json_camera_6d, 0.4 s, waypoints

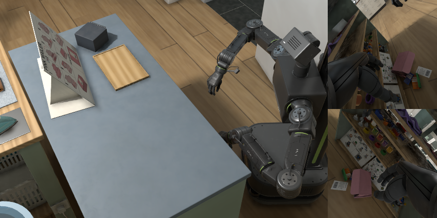R 280 -95 2112, 5 67 74, -71 55 -44, 18, tips 13 24 104, 20 55 105, 5 54 105, -8 34 56, -18 32 50. L 288 172 1874, 5 66 75, 70 51 -50, 69, tips 13 2 105, 18 -80 105, 3 -80 106, -11 -81 102, -23 -81 89. Base. Camera 2089, -5 -66 -75
{"right": {"position": [0.280, -0.095, 2.112], "rotation": [0.705, 0.504, -0.500, -0.708, 0.551, -0.442], "gripper": 0.018, "thumb": [0.013, 0.024, 0.104], "index": [0.020, 0.055, 0.105], "middle": [0.005, 0.054, 0.105], "ring": [-0.008, 0.034, 0.056], "little": [-0.018, 0.032, 0.050]}, "left": {"position": [0.288, 0.172, 1.874], "rotation": [0.714, -0.547, 0.436, 0.698, 0.512, -0.501], "gripper": 0.069, "thumb": [0.013, 0.002, 0.105], "index": [0.018, -0.080, 0.105], "middle": [0.003, -0.080, 0.106], "ring": [-0.011, -0.081, 0.102], "little": [-0.023, -0.081, 0.089]}, "base": [0.000, 0.000, 0.000]}

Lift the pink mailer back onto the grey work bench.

{"right": {"position": [0.285, -0.026, 2.190], "rotation": [0.704, 0.504, -0.500, -0.708, 0.550, -0.443], "gripper": 0.018, "thumb": [0.013, 0.024, 0.105], "index": [0.020, 0.055, 0.105], "middle": [0.005, 0.054, 0.105], "ring": [-0.008, 0.034, 0.056], "little": [-0.017, 0.032, 0.049]}, "left": {"position": [0.293, 0.240, 1.951], "rotation": [0.714, -0.547, 0.436, 0.698, 0.512, -0.501], "gripper": 0.069, "thumb": [0.013, 0.002, 0.105], "index": [0.018, -0.080, 0.105], "middle": [0.003, -0.080, 0.106], "ring": [-0.011, -0.081, 0.102], "little": [-0.024, -0.081, 0.089]}, "base": [0.000, 0.000, 0.000]}
